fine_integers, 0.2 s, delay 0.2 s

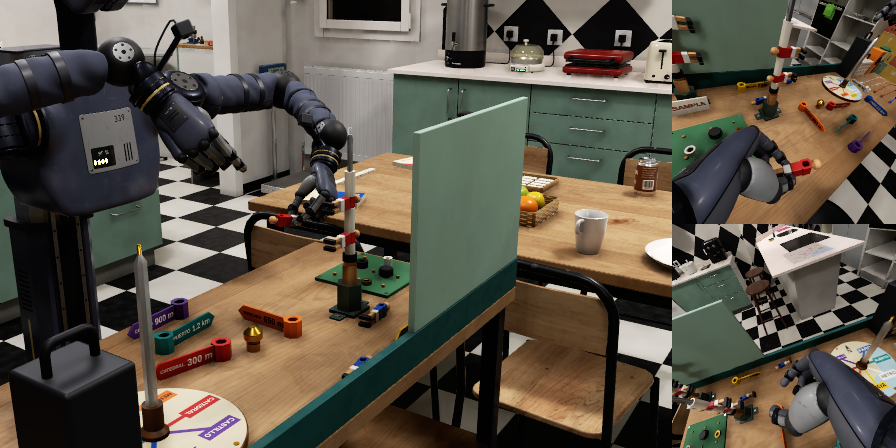R 535 -88 326, 15 73 -67, 85 -43 -28, 17, tips 15 25 124, 15 70 125, 6 43 74, -10 40 66, -21 39 59. L 391 231 120, -35 -65 -67, -93 28 22, 1, tips 15 -35 124, 16 -58 125, 7 -44 63, -10 -42 57, -22 -41 52. Base. Camera 1373 -966 600, -56 77 -30, 81 59 0
53489,-8774,32613,-21265,-11331,-6793,1675,1517,2467,12408,1520,6967,12540,615,4317,7363,-1001,3999,6578,-2103,3929,5946,39091,23132,12049,14854,-18125,3910,117,1529,-3488,12434,1626,-5762,12510,671,-4448,6347,-966,-4153,5701,-2168,-4080,5161,0,0,0

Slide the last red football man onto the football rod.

51475,-5142,35358,-19798,-5828,-8043,1691,1526,2444,12410,1509,6881,12531,629,4334,7360,-1005,3989,6569,-2073,3926,5949,41863,18779,20702,15683,-12842,3486,0,1729,-4688,12034,1789,-4690,12130,668,-4466,6335,-1066,-4253,5601,-2168,-4180,5061,-20,1,-2
